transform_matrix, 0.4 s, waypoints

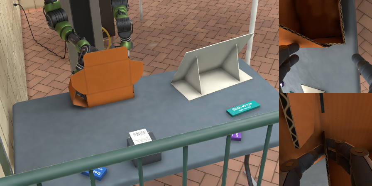R 595 -112 775, 26 5 -96, -1 100 5, 0, tips 0 -7 145, 12 6 147, -12 7 146. L 482 149 837, 53 -15 -84, -79 27 -55, 93, tips 0 56 146, 12 -53 146, -12 -55 147. Base. Camera 2211 -248 1876, -80 21 -57, 29 96 -5
right matrix: -0.965 -0.010 0.262 0.595 0.004 0.999 0.052 -0.112 -0.262 0.051 -0.964 0.775; gripper: 0.000; thumb: 0.000 -0.007 0.145; index: 0.012 0.006 0.147; middle: -0.012 0.007 0.146
left matrix: -0.304 -0.794 0.527 0.482 -0.953 0.266 -0.148 0.149 -0.022 -0.547 -0.837 0.837; gripper: 0.093; thumb: 0.000 0.056 0.146; index: 0.012 -0.053 0.146; middle: -0.012 -0.055 0.147
base: 0.000 0.000 0.000

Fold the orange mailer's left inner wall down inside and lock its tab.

right matrix: -0.966 -0.011 0.258 0.593 0.002 0.999 0.052 -0.113 -0.258 0.051 -0.965 0.768; thumb: 0.000 0.021 0.128; index: 0.012 -0.020 0.132; middle: -0.012 -0.015 0.133
left matrix: -0.078 -0.845 0.528 0.480 -0.988 -0.006 -0.154 0.126 0.133 -0.534 -0.835 0.831; gripper: 0.096; index: 0.012 -0.058 0.146
